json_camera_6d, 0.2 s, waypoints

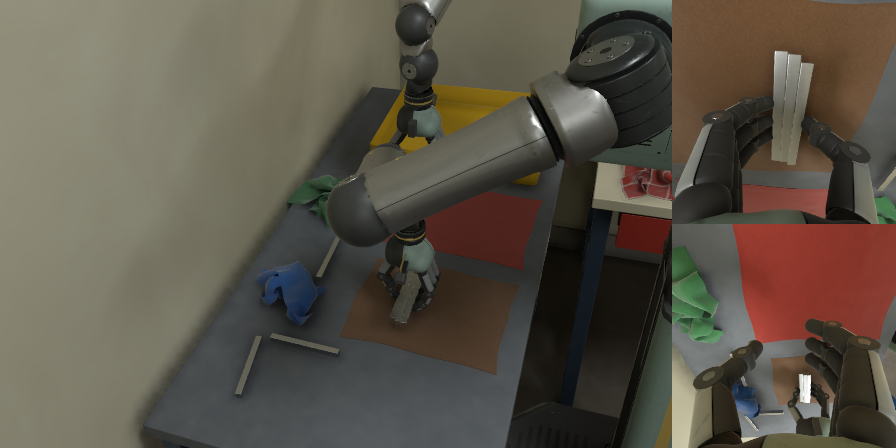R 178 -127 1521, 7 80 60, 93 16 -32, 49, tips 0 -34 145, 23 32 146, 0 33 146, -23 33 146. L 145 138 1390, 6 79 61, -94 -16 31, 31, tips 0 29 145, 23 -19 146, 0 -19 146, -23 -19 146. Base. Camera 998, -7 -79 -61
{"right": {"position": [0.178, -0.127, 1.521], "rotation": [0.352, -0.584, 0.732, 0.933, 0.161, -0.321], "gripper": 0.049, "thumb": [0.000, -0.034, 0.145], "index": [0.023, 0.032, 0.146], "middle": [0.000, 0.033, 0.146], "ring": [-0.023, 0.033, 0.146]}, "left": {"position": [0.145, 0.138, 1.390], "rotation": [-0.341, 0.590, -0.732, -0.938, -0.160, 0.308], "gripper": 0.031, "thumb": [0.000, 0.029, 0.145], "index": [0.023, -0.019, 0.146], "middle": [0.000, -0.019, 0.146], "ring": [-0.023, -0.019, 0.146]}, "base": [0.000, 0.000, 0.000]}

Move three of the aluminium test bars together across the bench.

{"right": {"position": [0.178, -0.127, 1.521], "rotation": [0.352, -0.585, 0.731, 0.933, 0.161, -0.321], "gripper": 0.049, "thumb": [0.000, -0.034, 0.145], "index": [0.023, 0.033, 0.146], "middle": [0.000, 0.033, 0.146], "ring": [-0.023, 0.033, 0.146]}, "left": {"position": [0.145, 0.147, 1.397], "rotation": [-0.341, 0.593, -0.729, -0.938, -0.162, 0.307], "gripper": 0.016, "thumb": [0.000, 0.013, 0.140], "index": [0.023, -0.011, 0.144], "middle": [0.000, -0.011, 0.144], "ring": [-0.023, -0.011, 0.144]}, "base": [0.000, 0.000, 0.000]}
